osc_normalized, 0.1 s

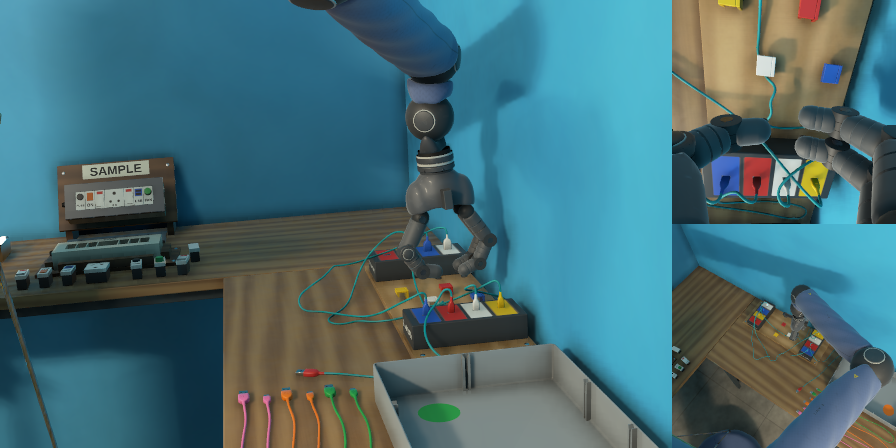R 860 -132 81, 9 -2 -100, 99 -8 9, 22, tips 0 -23 159, 15 22 160, -15 21 160. Base. Camera 340 -1481 537, 23 94 -24, 97 -25 -6

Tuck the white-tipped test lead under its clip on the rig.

[-0.015, 0.131, -0.001, 0.080, 0.015, -0.022, 0.71, 0.000, 0.000, 0.000, 0.000, 0.000, 0.000, 0.000, 0.000, 0.000, 0.000, 0.000, 0.000]
